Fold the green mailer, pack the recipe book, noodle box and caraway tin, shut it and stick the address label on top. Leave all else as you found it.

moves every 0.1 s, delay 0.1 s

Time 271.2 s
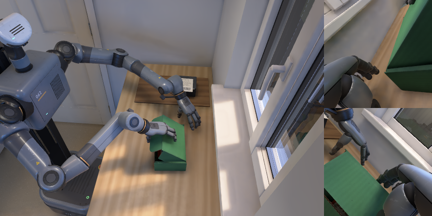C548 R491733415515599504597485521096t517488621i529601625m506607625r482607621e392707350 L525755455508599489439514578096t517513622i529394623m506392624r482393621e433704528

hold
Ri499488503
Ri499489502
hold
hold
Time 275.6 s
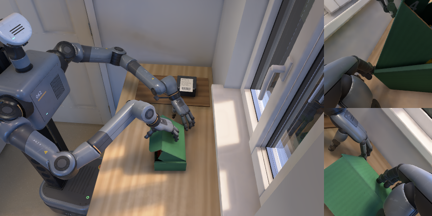C548 R493730416488599497597513522096t515472615i529604624m506607625r482607621e403698359 L518756455508599489439514578096t517513622i529394623m506392624r482393621e430705535

R501499511t501524508m500489500r501488500 L499500500
R502500511t500516502m500489499r501488500
R502502511501499497500t500512500i500499500m500489500r501488500
R501503511502499493500t500499500m500488500r501490500 L499500500
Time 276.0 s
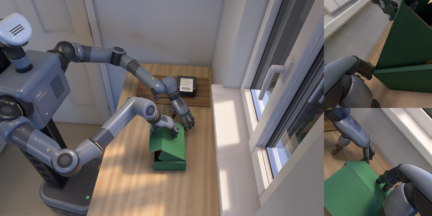C548 R493730421488599497597513522082t517499624i529601625m506594624r483592621e405697361 L517756455508599489439514578096t517513622i529394623m506392624r482393621e430705535

R500504510502500491500t500503501i500497501m500501500r500503500
R499503510502500491500t500504501i500496501m500503500 L499500500
R499502511502500491500t501508501i500494501m500503500r500504500
R500502510502500491500t501507500m500499500
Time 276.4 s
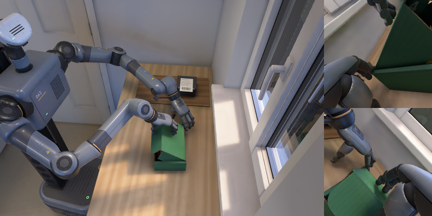C548 R494731426500600500597500522076t516502624i528598626m506592625r483591621e403701361 L517756455508599489439514578096t517513622i529394623m506392624r482393621e430705535

R500502505503500491500
R500502500503500491500
R501502499502500491500t501503500i500499500m500499500r500498500e491506492
R501502499502500491500t500503500i500498500m500498500
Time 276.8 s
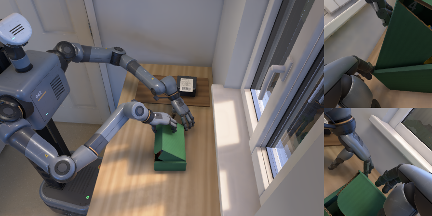C548 R494732428516599503596484522070t517506624i528594626m506590625r484590621e399706358 L517756455508599489438514578096t517513622i529393623m506392624r482393621e430705535

R500502498502500491500t500503500r500498500
R500501499502500491500t500504500m500498500
R502502498502500494500i500499500m500498500r500498500
R504503498t501504500i500498500m500498500
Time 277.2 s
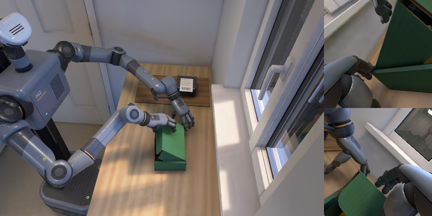C548 R495732427526596506594473522066t516508624i528593626m506588625r484588621e396709356 L517756455508599489438514578096t517513622i529393623m506392624r482393621e429705535

R504502499m500498500r500498500 Li500501500
Rt500504500m500498500r500498500
Rt500504500i500498500m500498500r500498500
Rr500498500
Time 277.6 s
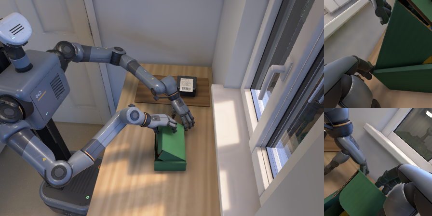C548 R496732427527596506594472522062t517509624i528591626m506586625r484586621e396709356 L517756455508599489439514578096t517513622i529395623m506392624r482393621e429705535

Rt500504500i500498500m500498500r500498500
Rt500504500r500498500
Ri500498500m500498500
Rt501504499i500498499r500498500
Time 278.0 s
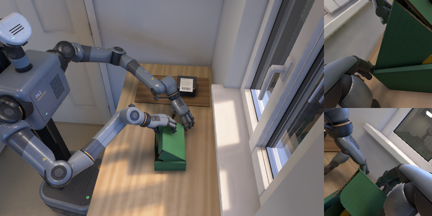C548 R496732427527596506594472521058t516511624i527589626m506584625r484583621e396709356 L517756455508599489439514578096t517513622i529394623m506392624r482393621e429705535

Ri500498499m500498499
Rt501505500i500498500m500498500r500498500 Li500501500
R500502500500500499500t500506500i500497500m500496500r500497500
R498506500501500496500r500497500 Li500501500
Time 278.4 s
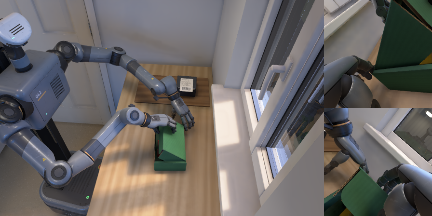C548 R496732427527596506594472521054t517513623i527587625m506582624r484582621e396709356 L517756455508599489439514578096t517513622i529395623m506392624r482393621e429705535

R494510500502500494500i500497500r500497500 Li500501500
R492512500502500491500t501505500i500497500m500497500 Li500502501
R492513500503500488500t501504500r500498500 Li500503502
R492513500503499487500t501502500i500498500
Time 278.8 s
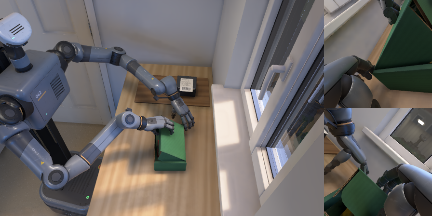C548 R494736427538592508590461520052t516515623i527585625m506581625r485578621e391714355 L517756455508599489439514578096t517513622i529396624m506392624r482393621e429705535

R492512500503499489500t501501500i500499500m500497500 Li500499500
R495508500502500493500t501500500m500498500
R498504500i500500499
Ri500501500
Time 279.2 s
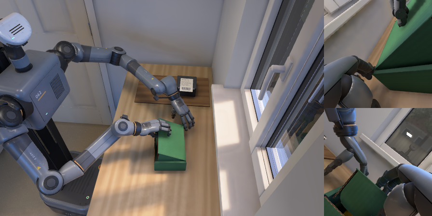C548 R492739427550586511584449519053t517514624i527585625m506582625r485577621e382723355 L517756455508599489439514578096t517513622i529395624m506392624r482393621e430705535

Rt500501500
R500501501500500502500
R501502501498500510500t500501500
R501505501495499519500t500501500 Li500500499
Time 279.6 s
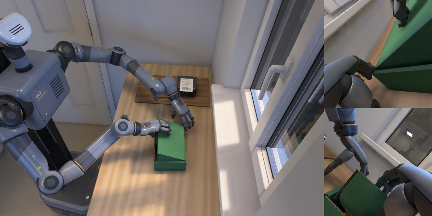C548 R492740427547587511585451519055t517512624i527586625m506582625r485577621e382723355 L517756455508599489439514578096t517513622i529394624m506392624r482393621e429705535

R499507501494499521500
R497509501495500520500e521476501
R496509500496500516500t500502500
R495508500497500512500 Li500497499
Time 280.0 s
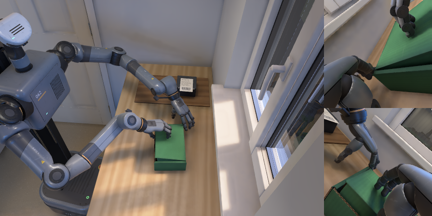C548 R490743427521598505595479523055t517512624i527586625m506582625r485577621e392713355 L517756455508599489439514578096t517513622i529397624m506392624r482393621e430705535

R494507501498500509500t500499500m500501500r499506500
R494507501498500508500t500498500i500497500 Li500495498
R496505500m500502500 Li500498499
Rt500498500
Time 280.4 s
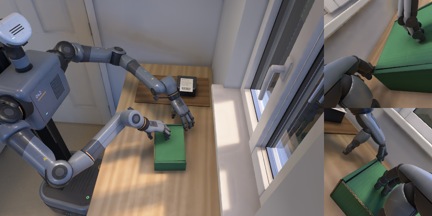C548 R487746427508600501597492523056t517512624i527585625m506583625r484582621e396710356 L517756455508599489439514578096t517513622i529394623m506392624r482393621e429705535

Li500499500
Rm500500499
R500499499t500503500i500498500m500497500r500497500 L500496500t500498501i500499500m500502501r500503500
R500483497t500505500i500496500m500495500r500495500 L503476500t500493502m500508501r501509500
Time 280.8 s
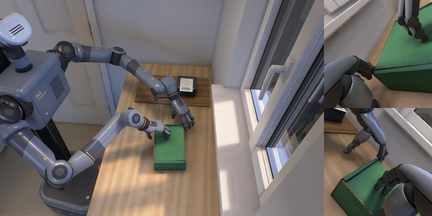C548 R487746427507600501597492523057t517511624i527584625m506584624r484583621e396709356 L517756455508599489439514578096t517513622i529394623m506392624r482393621e429705535

R500466492501500498500t500504500 L504454502500499500500t500489501i500499500m500512500r501512500e506479506
R498466480502499492500t500501500i500500499m500499500r500498500 L491450510499493499500t500487501i500499500m500511500r501511500
R496475466504499487500t500506500i500497500m500498500 L476461521499487498500m500511499r501511500
R494483459505499485500t500501500i500498500 L465475530498482497500t500513496m500512500r501512500
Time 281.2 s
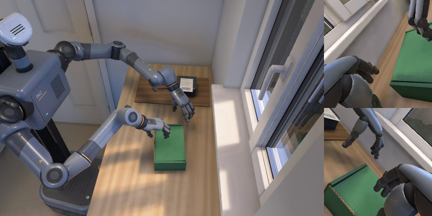C548 R487733419518598505595482524048t517515624i527580625m506580625r485579621e390707348 L514737460511599489431515571081t517498625i529394624m506406625r483408621e427698544

R494488456505499484500t500503500i500497500 L458486536497478496500t500513498m500512500r501511500
R494490456504499484500t500498500i500499500e456503471 L455492538496477496500t500505499m500512500r501512500
R494491458504499484500e457502476 L457493536497478497500t500490501m500506500r500505500
R496493467504499488500 L467494527498483498500t500484501m500505500r500505500
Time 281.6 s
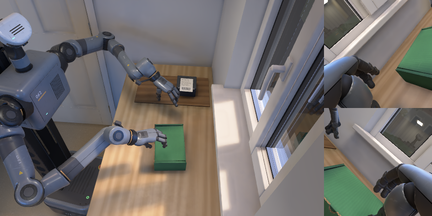C548 R485728400541591511588458523045t517516624i526578625m506578625r485579621e372709336 L496731476521597490413523543081t517506623i529395624m506420624r485421621e408694562

R498496477502500492500 L478496518499488498500t500486500m500504500
R500499489501500496500 L490499509t500488500
L498501504500498500500t500488500
Lt500497500i500503501r499492500
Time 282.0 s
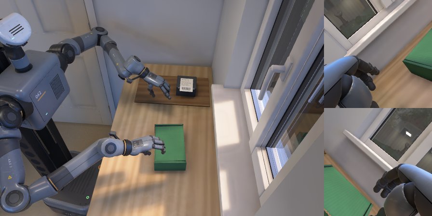C548 R484726394548587514584451523046t517515624i526578625m506578625r485579621e366709334 L490730481525597492409526533065t517491623i529395624m506424624r485423621e402692566

L500501500t500490500i499509503m500503500r499493500
Lt500498500i500504501m500500501r500502500
Lt500497500i499507500m500499500r500505500
R499499500 Lt500499500i499507499
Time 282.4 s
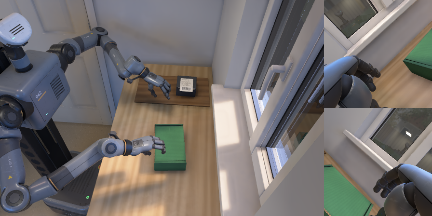C548 R484726394547587513584451522046t517515624i526578625m506578625r485579621e366709334 L490730481524597492409526533053t517484624i528402626m506425625r484420621e402692566

Li499508499r500502500
R499499500 L499500499i499509499
L499500499i499510500
Li499511500
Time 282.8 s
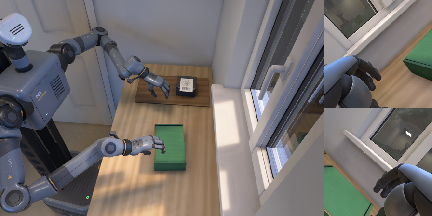C548 R484726394547587513584451522046t517515624i526578625m506578625r485579621e365709334 L490730481524597492409526533048t517483624i527413625m506424624r485423621e402692566

Lt500495499i500502500m500502500
Lt501484497i500505499m500505499
Lt500501500i500504500m500500501 B500500504
Lt500498500i500505500m500501500 B500500514
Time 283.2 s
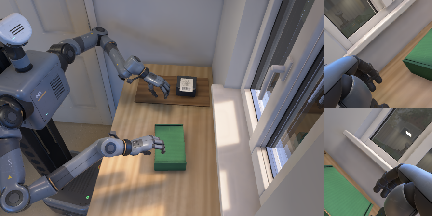C548 R484726394547587513584451523046t517515624i526578625m506578625r485579621e365709334 L490730481524597492409526533034t517474622i527421624m506427624r485423621e402693566

Lt499509501m500497500 B500500528
R500500502 L500500502 B500500542
Lm500498500 B500500553
B500500562
